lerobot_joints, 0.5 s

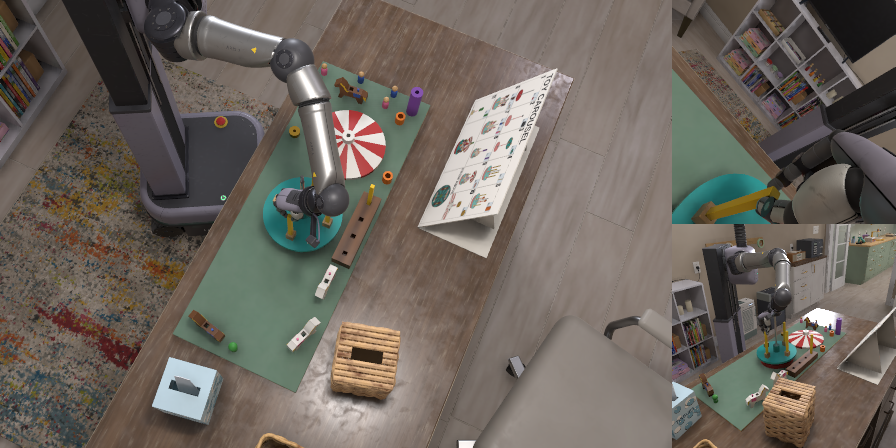R joints 105 21 -64 70 36 -93 134, 290 -512 193, -1 1 -100, -86 51 1, 2, tips 13 27 104, 14 46 106, 5 37 56, -8 35 50. Torso joints 819. Base. Camera 295 -1092 1671, 6 35 -93, 100 -8 4
{"j1.pos": 104.6, "j2.pos": 20.6, "j3.pos": -64.4, "j4.pos": 69.8, "j5.pos": 36.1, "j6.pos": -92.6, "j7.pos": 134.0, "grip.pos": 2, "thumb_x.pos": 12.8, "thumb_y.pos": 27.2, "thumb_z.pos": 104.3, "index_x.pos": 13.5, "index_y.pos": 46.2, "index_z.pos": 105.7, "middle_x.pos": 5.3, "middle_y.pos": 36.8, "middle_z.pos": 56.0, "ring_x.pos": -8.3, "ring_y.pos": 35.1, "ring_z.pos": 50.0, "t1.pos": 818.6, "forward.pos": 0.0, "left.pos": 0.0, "turn_left.pos": 0.0}

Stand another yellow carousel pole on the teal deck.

{"j1.pos": 103.8, "j2.pos": 20.9, "j3.pos": -63.7, "j4.pos": 69.5, "j5.pos": 36.5, "j6.pos": -92.0, "j7.pos": 134.2, "grip.pos": 0, "thumb_x.pos": 13.6, "thumb_y.pos": 31.8, "thumb_z.pos": 103.3, "index_x.pos": 14.4, "index_y.pos": 41.1, "index_z.pos": 103.8, "middle_x.pos": 5.3, "middle_y.pos": 36.7, "middle_z.pos": 56.1, "ring_x.pos": -8.2, "ring_y.pos": 35.1, "ring_z.pos": 50.1, "t1.pos": 818.6, "forward.pos": -0.2, "left.pos": -0.2, "turn_left.pos": 0.0}
